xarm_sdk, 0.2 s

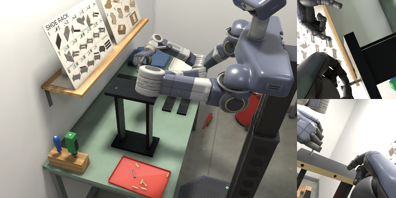R 510 -54 385, -5 71 -71, 24 70 68, 55, tips 15 -1 124, 15 94 125, 6 44 74, -10 41 66, -21 39 60. L 437 104 406, 68 66 -34, -70 72 0, 0, tips 18 -37 106, 19 -53 108, 7 -45 62, -10 -44 56, -22 -41 51. Base. Camera 153 1005 1093, 23 -75 -62, -96 -30 0
right.set_servo_cartesian([510.0, -54.1, 385.0, 136.2, -11.6, 172.0])
right.set_gripper_position(487)
right.move_thumb(15.1, -0.9, 124.5)
right.move_index(14.8, 94.4, 125.1)
right.move_middle(6.1, 43.7, 73.9)
right.move_ring(-10.0, 40.6, 66.5)
right.move_little(-21.3, 39.3, 59.8)
left.set_servo_cartesian([436.9, 104.2, 405.7, -179.9, 70.4, -135.8])
left.set_gripper_position(0)
left.move_thumb(18.3, -37.1, 106.3)
left.move_index(19.4, -52.9, 108.2)
left.move_middle(6.9, -45.2, 62.2)
left.move_ring(-9.9, -43.6, 55.6)
left.move_little(-21.8, -41.5, 50.6)
base.move(0.0, 0.0, 0.0)

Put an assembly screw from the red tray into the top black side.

right.set_servo_cartesian([510.2, -54.1, 384.8, 136.2, -11.6, 172.0])
right.set_gripper_position(488)
right.move_index(14.8, 94.6, 125.1)
right.move_middle(6.1, 43.7, 74.0)
right.move_ring(-10.0, 40.6, 66.6)
right.move_little(-21.1, 39.3, 59.9)
left.set_servo_cartesian([436.0, 104.2, 404.3, -181.4, 70.6, -137.2])
left.set_gripper_position(2)
left.move_thumb(19.0, -41.2, 104.2)
left.move_index(20.2, -47.9, 105.1)
left.move_middle(6.9, -45.2, 62.1)
left.move_ring(-10.0, -43.8, 55.3)
left.move_little(-21.4, -41.5, 50.6)
base.move(0.1, 0.1, 0.0)
